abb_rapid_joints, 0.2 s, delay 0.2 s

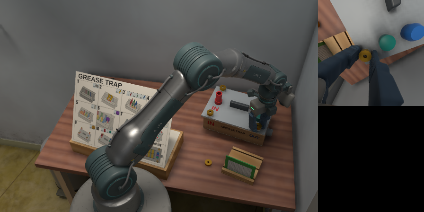R joints 71 44 84 0 52 97, 234 -600 139, -1 0 -100, 22 -98 0, 27. Torso joints 248. Base. Camera -573 -78 1197, 69 -10 -72, -20 -98 -6
MoveAbsJ [71.1,43.9,84.1,-0.4,51.7,96.7], vmax, fine, tool0;
g_MoveTo 27.3;
Set_torso [248.4];
Set_base [0.0,0.0,0.0];

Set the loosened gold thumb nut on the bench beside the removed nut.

MoveAbsJ [70.0,43.1,85.3,-0.1,51.1,40.8], vmax, fine, tool0;
g_MoveTo 23.3;
